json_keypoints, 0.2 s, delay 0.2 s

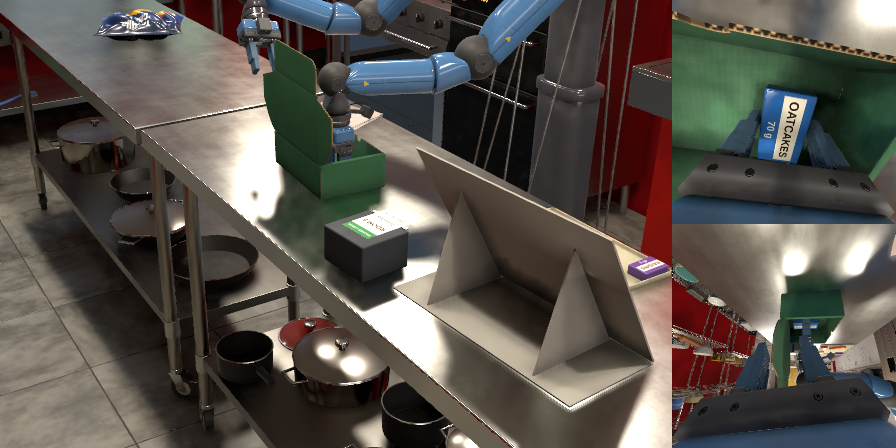R 633 -273 1166, 18 70 -69, -98 9 -17, 43. L 613 24 990, -1 0 -100, 9 100 0, 67. Base. Camera 1586 1641 1801, -46 -77 -44, -86 52 0
{"right": {"points": [611.5, -356.4, 1249.5, 664.3, -275.4, 1171.7, 602.3, -269.8, 1161.1]}, "left": {"points": [614.3, 24.4, 1110.0, 617.5, 67.6, 989.9, 609.4, -19.2, 990.0]}, "base": [0.0, 0.0, 0.000]}

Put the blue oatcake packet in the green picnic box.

{"right": {"points": [611.6, -356.3, 1249.5, 664.4, -275.3, 1171.8, 602.5, -269.7, 1161.1]}, "left": {"points": [615.3, 28.7, 1168.4, 616.1, 72.1, 1048.3, 612.6, -15.0, 1048.4]}}
